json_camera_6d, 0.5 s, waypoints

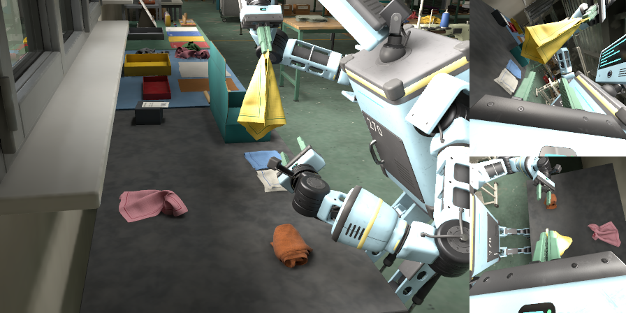R 89 -300 1336, 14 97 -19, -96 9 -25, 3. L 150 -18 1237, -9 -51 86, 69 -65 -32, 49. Base. Camera 710, 2 -92 -40
{"right": {"position": [0.089, -0.300, 1.336], "rotation": [0.222, -0.219, -0.950, -0.964, 0.093, -0.247], "gripper": 0.003}, "left": {"position": [0.150, -0.018, 1.237], "rotation": [-0.721, -0.561, -0.407, 0.688, -0.651, -0.320], "gripper": 0.049}, "base": [0.000, 0.000, 0.000]}

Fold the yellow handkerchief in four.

{"right": {"position": [0.114, -0.324, 1.324], "rotation": [0.222, -0.228, -0.948, -0.964, 0.095, -0.248], "gripper": 0.004}, "left": {"position": [0.168, -0.037, 1.254], "rotation": [-0.815, -0.393, -0.426, 0.572, -0.665, -0.480], "gripper": 0.046}, "base": [0.000, 0.000, 0.000]}
